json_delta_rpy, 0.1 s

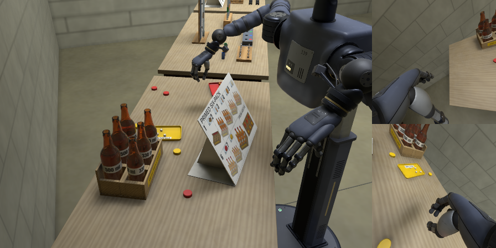R 255 -556 152, 0 0 -100, 100 5 0, 18, tips 15 30 124, 24 64 125, 6 64 125, -10 40 66, -22 39 60. L 403 412 400, 0 0 -100, -100 0 0, 96, tips 15 12 123, 21 -106 124, 4 -106 125, -13 -107 122, -28 -104 102. Base. Camera 848 918 903, -27 -79 -54, -94 34 -2

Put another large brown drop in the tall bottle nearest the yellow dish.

{"right": {"position": {"x": -21.1, "y": -16.5, "z": -9.6}, "rotation": {"roll": 0.2, "pitch": -0.3, "yaw": 0.6}}, "left": {"position": {"x": -0.2, "y": -0.3, "z": 0.1}}}
